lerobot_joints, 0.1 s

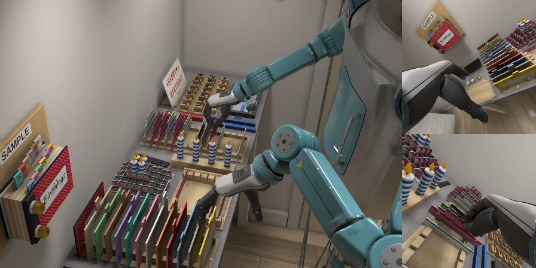R joints -8 55 -21 108 3 -47 65, 401 -393 76, 13 -3 -99, 96 -26 14, 0, tips 15 41 124, 24 53 125, 7 54 125. L joints 40 59 -48 139 35 -89 64, 390 230 267, 0 0 -100, -100 0 0, 96, tips 15 12 123, 21 -106 124, 4 -106 125. Torso joints 436. Base. Camera 480 1007 1016, -2 -82 -57, -100 0 3
{"right_j1.pos": -7.9, "right_j2.pos": 54.8, "right_j3.pos": -21.4, "right_j4.pos": 108.5, "right_j5.pos": 3.5, "right_j6.pos": -47.1, "right_j7.pos": 64.8, "right_grip.pos": 0, "right_thumb_x.pos": 15.0, "right_thumb_y.pos": 40.9, "right_thumb_z.pos": 123.6, "right_index_x.pos": 24.1, "right_index_y.pos": 53.1, "right_index_z.pos": 125.0, "right_middle_x.pos": 6.7, "right_middle_y.pos": 53.6, "right_middle_z.pos": 124.6, "left_j1.pos": 40.1, "left_j2.pos": 58.7, "left_j3.pos": -48.1, "left_j4.pos": 138.8, "left_j5.pos": 35.1, "left_j6.pos": -88.6, "left_j7.pos": 63.9, "left_grip.pos": 100, "left_thumb_x.pos": 15.2, "left_thumb_y.pos": 12.0, "left_thumb_z.pos": 123.1, "left_index_x.pos": 21.2, "left_index_y.pos": -105.7, "left_index_z.pos": 124.2, "left_middle_x.pos": 4.1, "left_middle_y.pos": -106.2, "left_middle_z.pos": 125.3, "t1.pos": 435.8, "forward.pos": 0.0, "left.pos": 0.0, "turn_left.pos": 0.0}

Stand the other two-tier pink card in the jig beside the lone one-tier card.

{"right_j1.pos": -8.2, "right_j2.pos": 56.0, "right_j3.pos": -20.8, "right_j4.pos": 110.1, "right_j5.pos": 4.6, "right_j6.pos": -48.2, "right_j7.pos": 64.9, "right_grip.pos": 0, "right_thumb_x.pos": 15.8, "right_thumb_y.pos": 48.5, "right_thumb_z.pos": 120.7, "right_index_x.pos": 23.1, "right_index_y.pos": 49.2, "right_index_z.pos": 123.6, "right_middle_x.pos": 6.3, "right_middle_y.pos": 49.8, "right_middle_z.pos": 122.8, "left_j1.pos": 40.1, "left_j2.pos": 58.7, "left_j3.pos": -48.1, "left_j4.pos": 138.8, "left_j5.pos": 35.1, "left_j6.pos": -88.6, "left_j7.pos": 63.9, "left_grip.pos": 100, "left_thumb_x.pos": 15.2, "left_thumb_y.pos": 12.0, "left_thumb_z.pos": 123.1, "left_index_x.pos": 21.2, "left_index_y.pos": -105.7, "left_index_z.pos": 124.2, "left_middle_x.pos": 4.1, "left_middle_y.pos": -106.2, "left_middle_z.pos": 125.3, "t1.pos": 435.8, "forward.pos": 0.0, "left.pos": 0.0, "turn_left.pos": 0.0}
